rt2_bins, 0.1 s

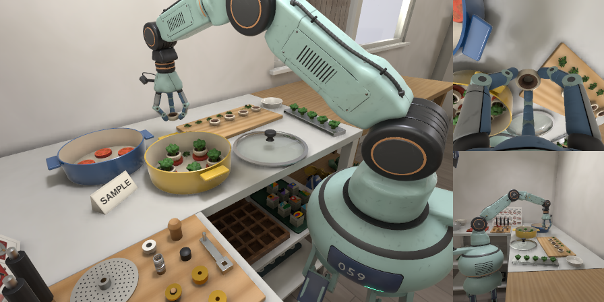R -65 -651 103, -5 -7 -100, -98 22 4, 39, tips 0 -28 146, 23 13 146, -25 14 146. Base. Camera 481 -28 395, -71 -52 -48, -57 82 -4

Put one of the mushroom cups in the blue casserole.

0 146 122 129 125 131 129 212 128 128 128 128 128 128 128 128 128 128 128 128
